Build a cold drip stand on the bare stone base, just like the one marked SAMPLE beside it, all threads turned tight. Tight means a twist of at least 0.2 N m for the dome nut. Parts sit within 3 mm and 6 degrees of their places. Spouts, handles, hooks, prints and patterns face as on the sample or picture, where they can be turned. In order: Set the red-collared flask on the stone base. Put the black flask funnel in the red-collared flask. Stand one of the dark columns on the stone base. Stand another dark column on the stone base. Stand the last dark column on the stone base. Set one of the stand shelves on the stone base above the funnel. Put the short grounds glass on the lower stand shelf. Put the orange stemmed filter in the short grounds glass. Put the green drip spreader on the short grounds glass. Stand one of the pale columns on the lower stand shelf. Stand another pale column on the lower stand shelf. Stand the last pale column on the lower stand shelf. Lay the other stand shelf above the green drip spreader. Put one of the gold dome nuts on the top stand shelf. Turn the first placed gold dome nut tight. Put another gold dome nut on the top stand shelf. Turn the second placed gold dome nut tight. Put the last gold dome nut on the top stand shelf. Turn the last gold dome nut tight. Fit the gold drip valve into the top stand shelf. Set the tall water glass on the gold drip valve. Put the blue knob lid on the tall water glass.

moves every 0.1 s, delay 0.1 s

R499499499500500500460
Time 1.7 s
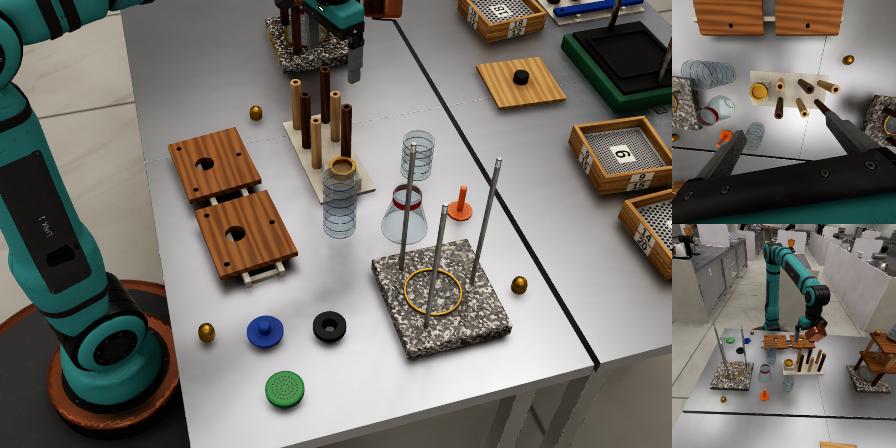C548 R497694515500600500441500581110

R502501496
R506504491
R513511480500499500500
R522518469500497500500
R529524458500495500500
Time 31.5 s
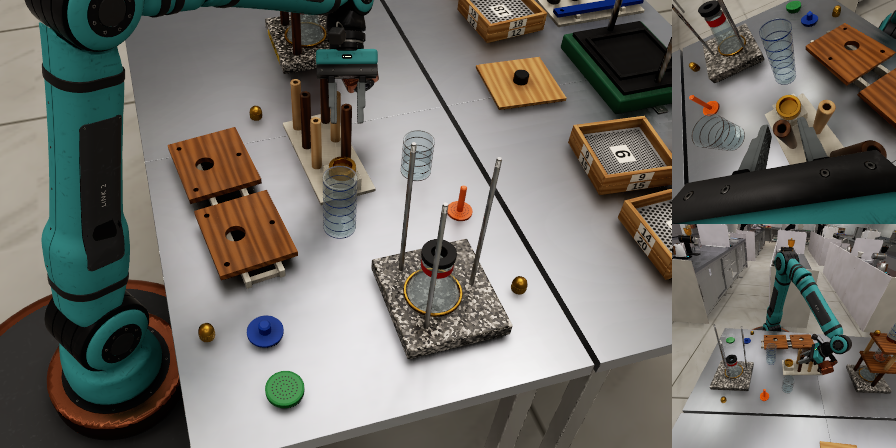C548 R503725512501571429400500499038

hold
hold
R500499500500500499471
hold
hold
hold
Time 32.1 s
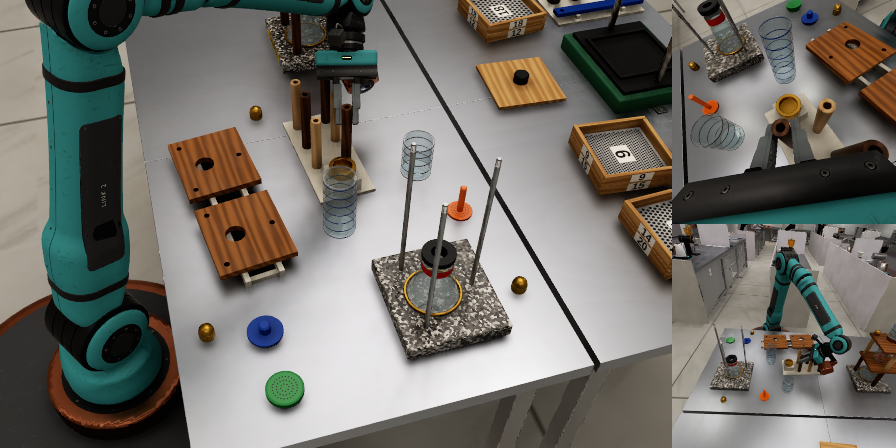C548 R503726512501571429400500499018

R500495499
R500488499
R500476499
R500461499
R501447496
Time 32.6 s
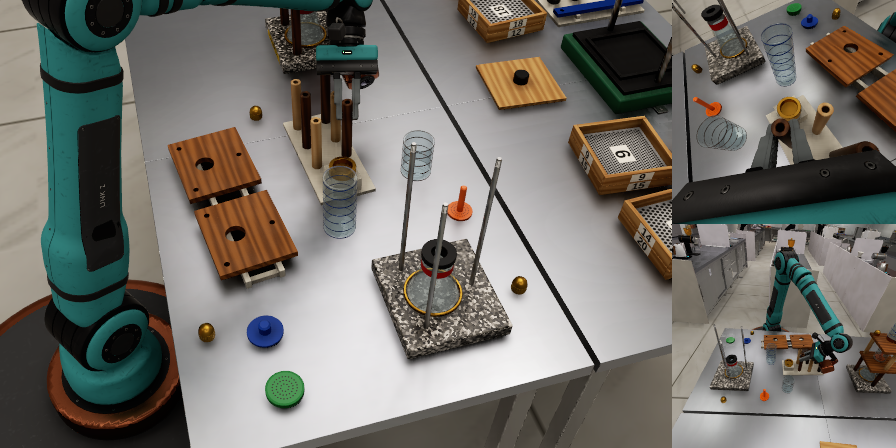C548 R503722512501570429400500499018

R503438493500499500500
R507434487500498500500
R511434481500497500500
R515436474500496500500
R519440468499495500500
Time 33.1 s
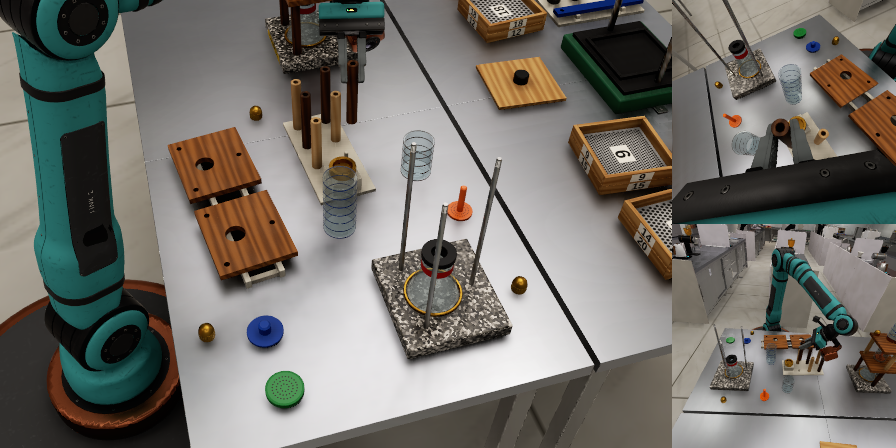C548 R506697508503571430400500497018

R523445462499495500500
R526450458499495500500
R529455453499495500500
R531459450500495500500
R532464448499495500500
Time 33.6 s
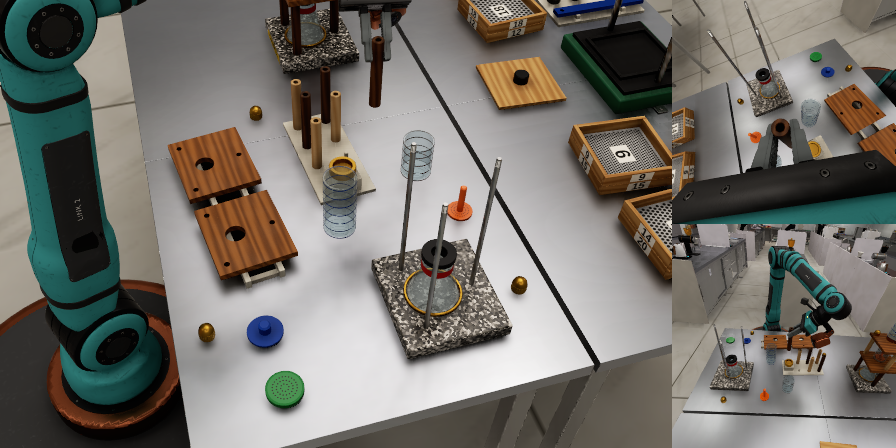C548 R516676492507571430401500490018

R533467447500495499500
R533469446499495499500
R534470446500495499500
R534471445499494500500
R534472445499494500500
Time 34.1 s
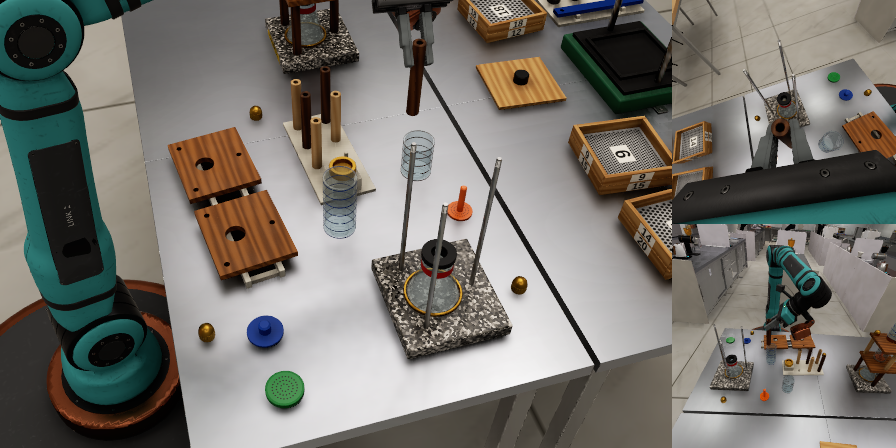C548 R529664472511571431401500484018

R534471445499494499500
R534471445500495499500
R534471446500495499500
R534472447
R531474451499496500500
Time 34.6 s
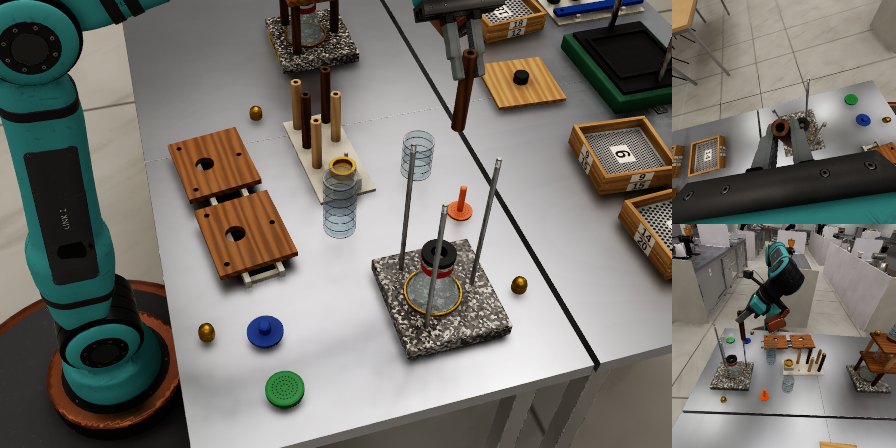C548 R544651448517571432403500476018

R527477457
R521481466
R514486475
R509491485
R504495492
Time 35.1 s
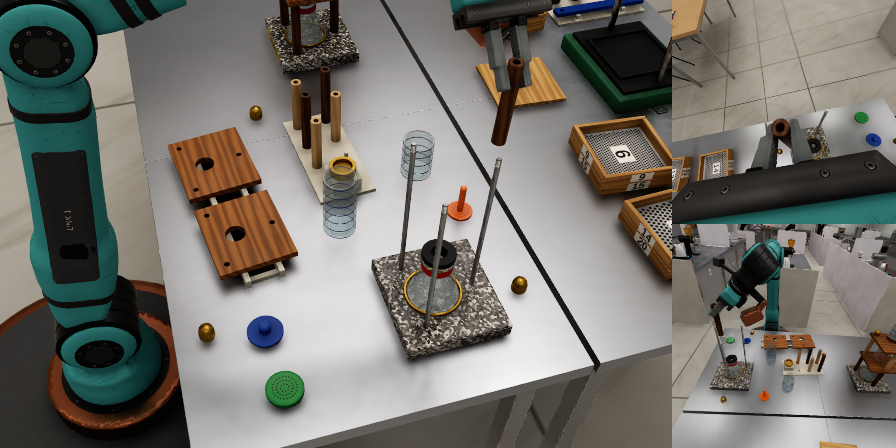C548 R554643432518571432404499473018

hold
hold
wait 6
R497499502
hold
hold
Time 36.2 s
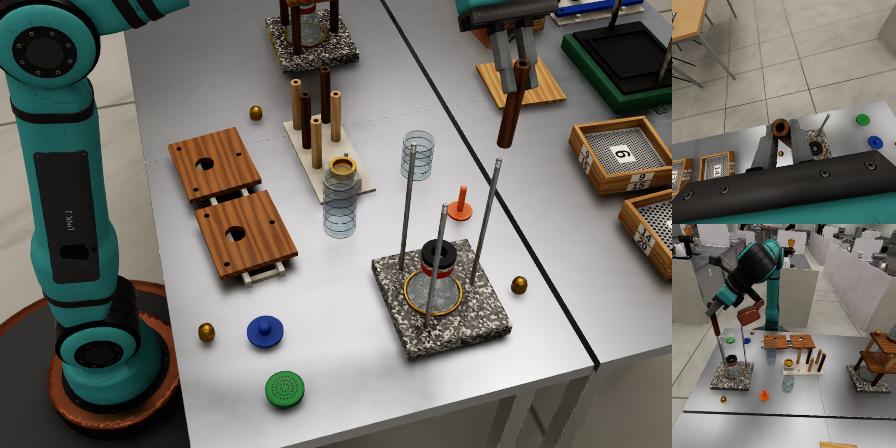C548 R555643431519571432404500473018

hold
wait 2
R499501500
R499503500
R499505500
R498505501
